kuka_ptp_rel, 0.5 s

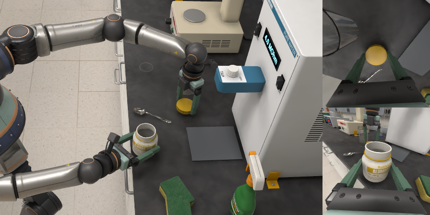R joints 63 -18 -70 44 -67 31 -66, 482 330 57, 8 97 -24, 100 -8 0, 75. L joints 91 65 -87 54 -91 93 66, 465 565 31, -1 -1 -100, 98 -22 0, 63. Torso joints 318. Camera 981 -353 1099, -39 57 -72, 77 63 9

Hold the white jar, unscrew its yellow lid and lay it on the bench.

R: PTP_REL {A1 0.02, A2 -0.10, A3 0.04, A4 -0.18, A5 0.02, A6 0.05, A7 -0.08}
R: GRIP(64.8)
L: PTP_REL {A1 -2.06, A2 0.55, A3 -0.09, A4 0.74, A5 0.60, A6 -2.43, A7 -1.05}
L: GRIP(80.0)
